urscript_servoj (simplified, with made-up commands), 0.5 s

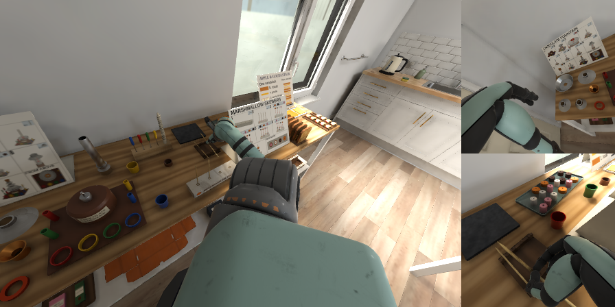R joints -14 39 41 104 61 -91 124, 316 -638 95, 65 18 -74, -21 -89 -40, 0, tips 15 32 90, 16 43 92, 5 37 56. L joints 135 74 -82 112 135 -107 103, 414 145 519, 0 0 -100, -100 0 0, 81, tips 13 10 103, 18 -89 104, 3 -90 105. Torso joints 265. Base. Head -73 42. Camera 69 -81 617, 15 -71 -69, -95 -30 10
right: servoj([-0.2526, 0.6761, 0.7083, 1.8221, 1.0582, -1.5864, 2.1714])
right: rq_move(255)
right: set_thumb([0.015, 0.032, 0.090])
right: set_index([0.016, 0.043, 0.092])
right: set_middle([0.005, 0.037, 0.056])
left: servoj([2.3631, 1.2840, -1.4229, 1.9579, 2.3583, -1.8660, 1.7891])
left: rq_move(0)
left: set_thumb([0.013, 0.010, 0.103])
left: set_index([0.018, -0.089, 0.104])
left: set_middle([0.003, -0.090, 0.105])
set_torso([0.265])
set_base([0.000, 0.000, 0.0000])
set_head([-1.2682, 0.7373])

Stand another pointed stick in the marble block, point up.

right: servoj([-0.4335, 0.4453, 0.8311, 1.9777, 1.1326, -1.1164, 1.7524])
right: rq_move(253)
right: set_thumb([0.015, 0.034, 0.089])
right: set_index([0.017, 0.040, 0.090])
right: set_middle([0.005, 0.037, 0.057])
left: servoj([2.3617, 1.2832, -1.4229, 1.9575, 2.3562, -1.8649, 1.7887])
